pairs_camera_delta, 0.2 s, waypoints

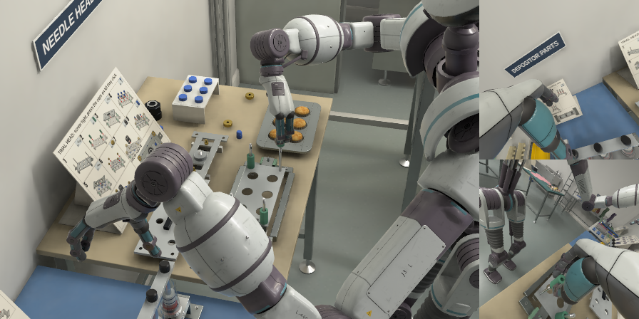R 117 -71 1915, 0 77 64, 11 64 -76, 12, tips 21 41 153, 34 73 154, 9 74 154. L -239 176 1344, 3 77 64, 100 2 -7, 119, tips 21 14 152, 30 -130 154, 6 -130 154. Base. Camera 1349, -3 -77 -64

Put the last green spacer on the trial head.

R: position x=+1 y=+1 z=+0 grip=-12 thumb thumb_x=+0 thumb_y=+7 thumb_z=-2 index index_x=+0 index_y=-3 index_z=-1 middle middle_x=+0 middle_y=-4 middle_z=-2 | L: position x=+0 y=+0 z=+0 | base forward=+0 left=+0 turn_left=+0.0
